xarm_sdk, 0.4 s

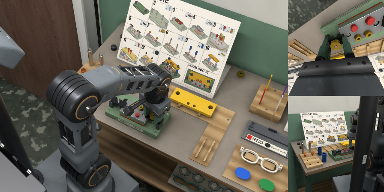R 355 -9 78, -1 1 -100, 7 100 1, 36. Base. Camera -248 -487 1152, 47 41 -78, 67 -74 1
arm.set_servo_cartesian([354.6, -8.9, 77.5, 179.7, -0.5, 176.1])
arm.set_gripper_position(325)
base.move(0.0, 0.0, 0.0)

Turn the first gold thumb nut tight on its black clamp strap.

arm.set_servo_cartesian([354.5, -8.8, 77.5, 179.3, -0.2, 224.5])
base.move(0.2, 0.0, 0.0)
